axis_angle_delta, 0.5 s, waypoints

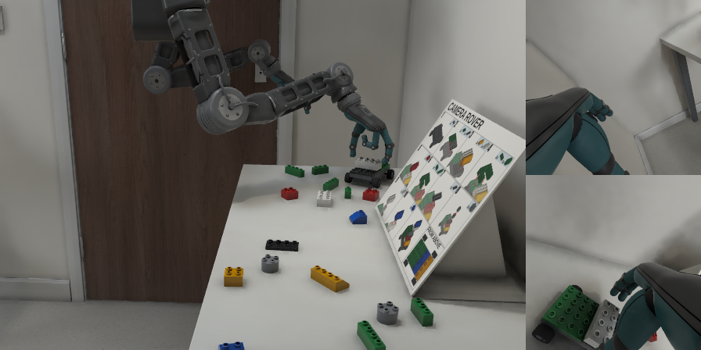R 531 -199 77, 0 0 -100, 80 -60 0, 78, tips 15 0 124, 24 93 126, 6 93 125, -10 40 66. L 361 232 121, 1 0 -100, -100 0 -1, 96, tips 15 12 123, 21 -106 124, 4 -106 125, -13 -107 122. Base. Camera 158 -1616 449, 6 96 -29, 100 -6 1

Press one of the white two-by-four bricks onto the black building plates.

right position: 0.0 0.0 0.8; rotation: -0.42 0.86 -0.29 0.1; gripper: 6.3; thumb: 0.0 1.0 0.0; index: 0.0 -0.8 0.0; middle: 0.0 -0.9 0.0; ring: 0.0 0.0 0.0
base: 0.0 0.0 0.0
